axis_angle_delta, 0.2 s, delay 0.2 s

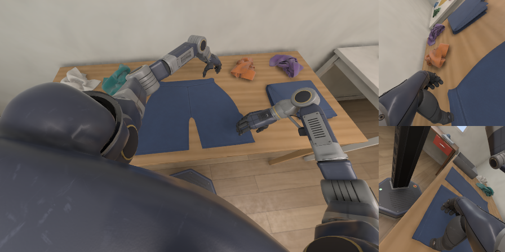R 444 -103 868, 0 0 -100, -57 82 0, 75, tips 15 2 124, 21 92 125, 4 92 125, -12 92 122, -28 93 108. L 712 219 877, 8 11 -99, -80 60 0, 75, tips 15 -2 125, 21 -92 125, 4 -92 125, -12 -92 122, -27 -94 107. Base. Head 29 63. Camera 89 30 1421, 40 22 -89, 48 -88 0

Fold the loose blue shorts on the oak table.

right position: -1.1 -0.2 -2.7; rotation: 0.81 0.59 0.00 0.7; gripper: 7.5; thumb: 0.0 0.0 0.0; index: 0.0 0.0 0.0; middle: 0.0 0.0 0.0; ring: 0.0 0.0 0.0; little: 0.0 0.0 0.0
left position: -0.7 0.3 -3.4; rotation: -0.61 0.51 -0.61 5.2; gripper: 7.5; thumb: 0.0 0.0 0.0; index: 0.0 0.0 0.0; middle: 0.0 0.0 0.0; ring: 0.0 0.0 0.0; little: 0.0 0.1 0.0
base: 0.0 0.0 0.0
